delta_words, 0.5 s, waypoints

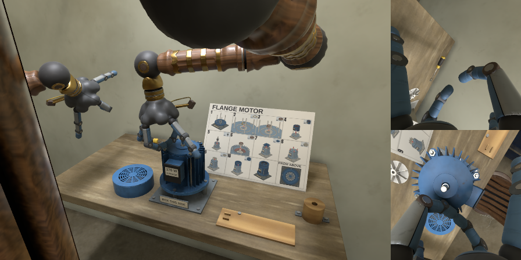R -109 376 722, 11 99 -1, -65 7 -76, 0, tips 0 -10 155, 142 0 161, 0 6 152, -142 0 161. L -402 280 939, 5 57 82, -89 -35 29, 24, tips 0 22 163, 144 0 160, 0 -22 163, -146 0 157. Base. Camera 569, -1 39 92, 100 2 0

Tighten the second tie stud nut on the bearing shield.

R left 1 near 1 tipnear 4 ccw 42 tipright 5 open 16t500492508i505500496m500512511r496500496 L left 1 open 1t500500500i503500497m500500500r500500500 B500500500
